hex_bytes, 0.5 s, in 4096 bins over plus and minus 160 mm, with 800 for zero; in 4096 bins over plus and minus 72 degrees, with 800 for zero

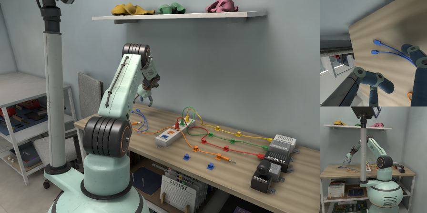R -144 507 1389, -35 74 57, 4 62 -78, 80, tips 0 28 102, 61 35 147, -39 23 147. Base. Camera 622, -1 37 93, 100 3 0

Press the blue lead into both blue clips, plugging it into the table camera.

8B68CEAB17CB82C6076FC800800800800800800800800800800800800
